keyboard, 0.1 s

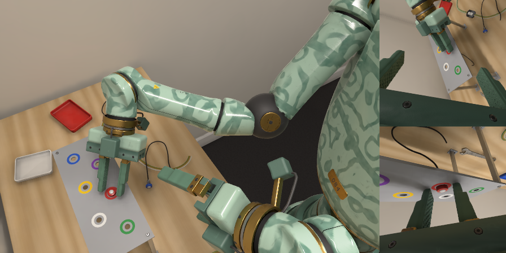R -168 580 286, -17 72 -67, 97 0 -25, 31. L -5 442 202, -66 50 56, 49 85 -18, 110. Base. Camera 755, 0 79 61, 100 0 0

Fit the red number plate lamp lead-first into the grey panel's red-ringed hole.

R> z5
